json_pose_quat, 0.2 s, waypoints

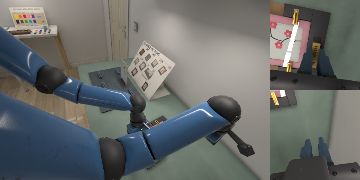R 626 -442 183, 39 -17 -91, 90 -11 41, 19. L 448 -224 47, -5 -25 -97, -98 19 1, 17. Base. Camera 215 -399 624, 54 54 -65, 74 -67 5
{"right": {"position": [0.626, -0.442, 0.183], "rotation": [0.195, 0.740, 0.636, 0.096], "gripper": 0.019}, "left": {"position": [0.448, -0.224, 0.047], "rotation": [0.101, 0.633, -0.764, 0.080], "gripper": 0.017}, "base": [0.000, 0.000, 0.000]}

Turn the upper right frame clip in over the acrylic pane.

{"right": {"position": [0.627, -0.442, 0.182]}, "left": {"position": [0.448, -0.224, 0.045], "rotation": [0.102, 0.632, -0.764, 0.081], "gripper": 0.000}}
